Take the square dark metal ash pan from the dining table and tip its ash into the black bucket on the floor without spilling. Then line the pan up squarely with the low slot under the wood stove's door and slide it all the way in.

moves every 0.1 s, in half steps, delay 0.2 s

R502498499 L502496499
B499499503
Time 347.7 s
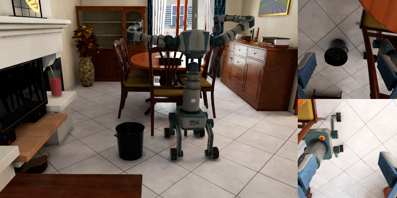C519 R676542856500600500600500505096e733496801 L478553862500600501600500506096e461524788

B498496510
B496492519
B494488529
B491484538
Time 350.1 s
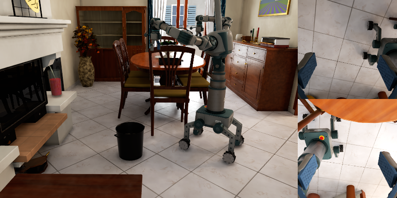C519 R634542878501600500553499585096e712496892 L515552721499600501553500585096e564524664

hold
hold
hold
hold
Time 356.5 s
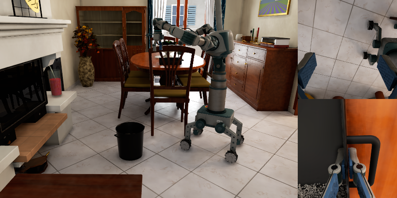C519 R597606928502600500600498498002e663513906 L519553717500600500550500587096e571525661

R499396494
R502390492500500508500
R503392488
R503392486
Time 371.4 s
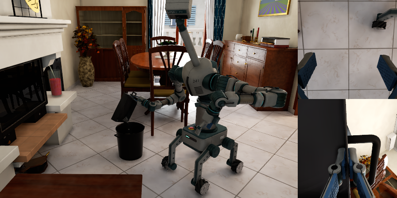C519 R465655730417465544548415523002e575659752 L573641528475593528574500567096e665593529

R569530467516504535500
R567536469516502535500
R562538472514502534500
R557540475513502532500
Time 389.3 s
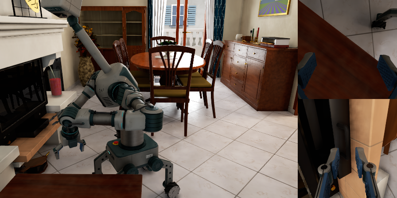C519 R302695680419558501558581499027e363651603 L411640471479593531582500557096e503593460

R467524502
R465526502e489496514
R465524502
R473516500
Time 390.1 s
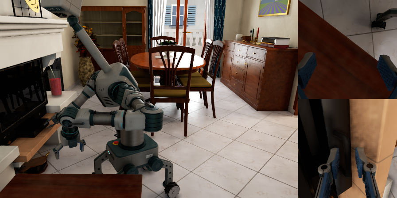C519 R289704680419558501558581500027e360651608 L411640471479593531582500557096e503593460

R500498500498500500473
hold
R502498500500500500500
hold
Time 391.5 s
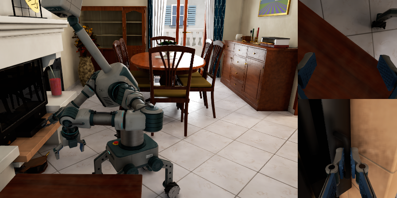C519 R281703680419559502559581500009e358650610 L411640471479593531582500557096e503593460

R419498501
R422498500
R430498500
R438496500
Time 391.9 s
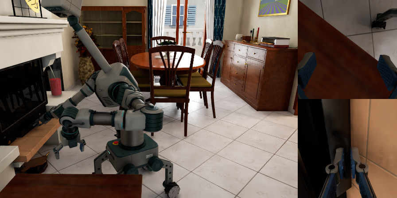C519 R264703680419559502559581500009e351645617 L411640471479593531582500557096e503593460

R451496501
R465496502
R475496502
R481496502
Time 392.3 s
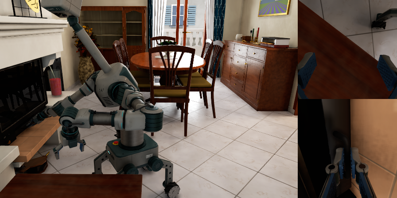C519 R251703680419559502559581500009e347643625 L411640471479593531582500557096e503593460

R482496498
R483496494
hold
R485496494
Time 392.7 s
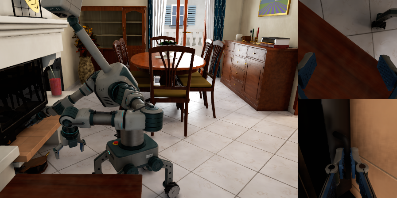C519 R249703681420560501560580501009e345642628 L411640471479593531582500557096e503593460

hold
hold
R485496492495502503513
hold
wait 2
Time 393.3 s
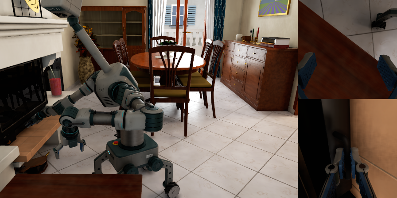C519 R248703680420559501559580500014e345642628 L411640471479593531582500557096e503593460

R507494504
R514488501
R529478501
R546466499e506494458
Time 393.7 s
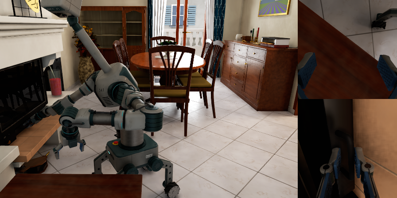C519 R248703680419559501559581499022e345642628 L411640471479593531582500557096e503593460

R560460500500500500540e508492450
R570458500500500500540e514496450
R576462500500500500540e517500453
R576462500500498500540e518500457
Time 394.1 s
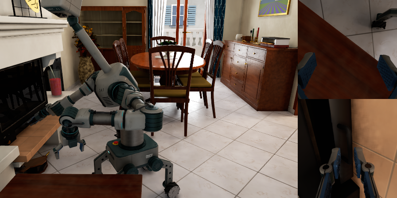C519 R258696680419559501559581499027e346640620 L411640471479593531582500557096e503593460

R576466500500498500540
R574466499500500500524
R570470500
R557474501
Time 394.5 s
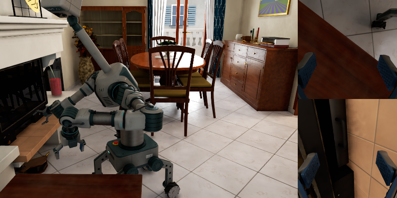C519 R275688680419559501559581499096e351641610 L411640471479593531582500557096e503593460

R543482502
R529488501
R514494501e499496496
R506496501
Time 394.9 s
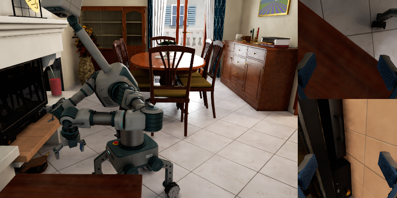C519 R286684680419559501559581499096e354641605 L411640471479593531582500557096e503593460

R501498502
hold
hold
hold
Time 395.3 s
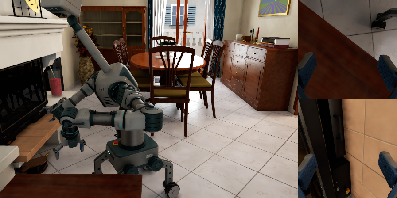C519 R287683680419559501559581499096e354641604 L411640471479593531582500557096e503593460

hold
hold
hold
hold
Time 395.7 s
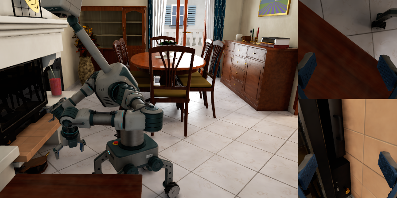C519 R287683680419559501559581499096e354641604 L411640471479593531582500557096e503593460

hold
hold
hold
hold
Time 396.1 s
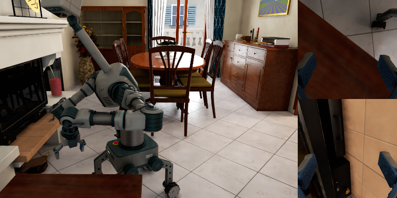C519 R287683680419559501559581499096e354641604 L411640471479593531582500557096e503593460

done
